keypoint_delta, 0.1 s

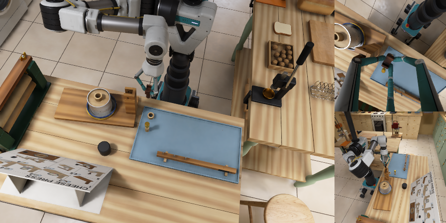R -2 891 585, -6 100 0, 98 6 -19, 20, tips 0 -22 199, 11 8 197, -10 8 198. Base. Camera 1079, 7 88 47, 100 -8 0

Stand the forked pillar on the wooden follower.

R457460525516500499482498506t500514496i491494497m509493496 B500500500
